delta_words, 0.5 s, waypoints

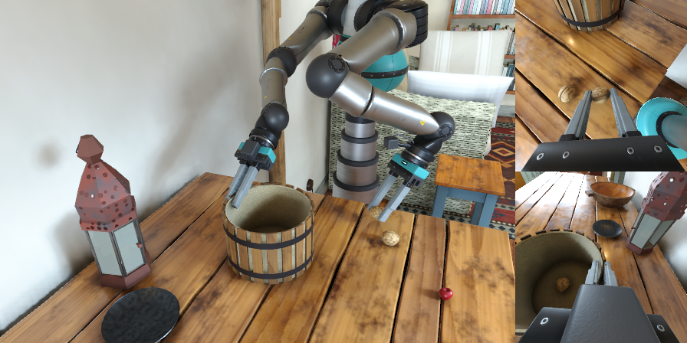R -78 429 662, -44 54 -71, -85 0 52, 10. L 255 509 711, -53 83 -16, -29 0 96, 34. Camera 543, -3 48 88, 100 6 0

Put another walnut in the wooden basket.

R right 0 tipaway 0 close 3 L left 14 up 109 near 25 tipaway 0 close 4
